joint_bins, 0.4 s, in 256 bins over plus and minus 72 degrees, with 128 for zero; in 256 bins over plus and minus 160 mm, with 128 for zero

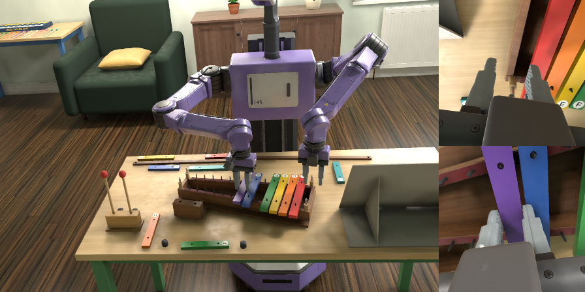R joints 81 36 97 98 -59 -114 -68, 502 -113 77, -1 0 -100, 22 98 0, 27. L joints 130 19 39 94 -29 -70 52, 525 124 111, 0 0 -100, -22 -97 0, 38. Torso joints 655. Base. Camera 1738 -13 913, -87 -12 -48, -9 99 -8

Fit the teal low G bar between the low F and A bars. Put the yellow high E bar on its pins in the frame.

128 128 128 128 129 128 128 103 128 128 128 128 128 128 128 103 128 128 128 128
